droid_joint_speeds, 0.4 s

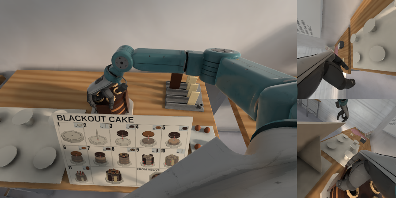R joints 64 32 -74 89 81 -53 -7, 478 -52 1012, -15 10 -98, 51 86 1, 31, tips 16 15 124, 15 77 125, 6 45 62. L joints 55 59 -63 111 25 -94 50, 472 409 1052, -14 48 -87, -97 -26 1, 21, tips 15 -22 124, 16 -72 126, 6 -43 74. Torso joints 435. Base. Head -31 52. Camera 96 -38 1485, 53 -31 -79, -51 -86 0

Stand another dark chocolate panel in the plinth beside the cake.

[-0.03, -0.01, -0.01, -0.04, 0.00, 0.03, -0.04, 0.84, -0.005, 0.001, 0.000, 0.000, 0.000, 0.000, 0.000, 0.000, 0.000, 0.00, 0.00, 0.00, 0.00, 0.00, 0.00, 0.00, 0.78, 0.000, 0.000, 0.000, 0.000, 0.000, 0.000, 0.000, 0.000, 0.000, 0.000, 0.000, 0.000, 0.000, 0.00, 0.00]
